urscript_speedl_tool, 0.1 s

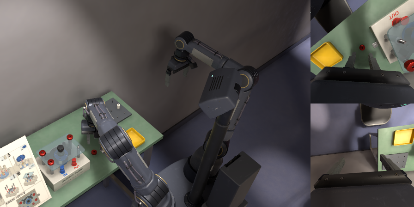R 254 1223 1399, 0 100 0, -74 0 -67, 110. L -101 1386 1113, 0 100 0, -99 0 -11, 38. Base. Camera 1479, 9 71 70, 99 -12 0

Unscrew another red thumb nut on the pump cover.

speedl(in_tool([0.000, 0.000, 0.000, 0.00, 0.00, 0.00]), a=5) # right
rq_move(0) # right
speedl(in_tool([0.000, 0.014, -0.188, 0.00, -0.01, 2.11]), a=5) # left
rq_move(168) # left
set_base([0.000, 0.000, 0.00])
